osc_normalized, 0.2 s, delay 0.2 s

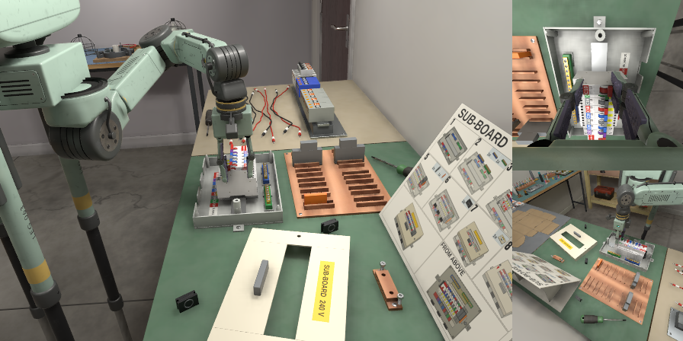R 537 16 95, 0 0 -100, -100 0 0, 44. Base. Camera 587 -812 527, -1 88 -47, 100 -3 -6

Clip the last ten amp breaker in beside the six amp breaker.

[0.002, 0.001, -0.047, 0.000, 0.000, 0.000, 0.43, 0.000, 0.000, 0.000]
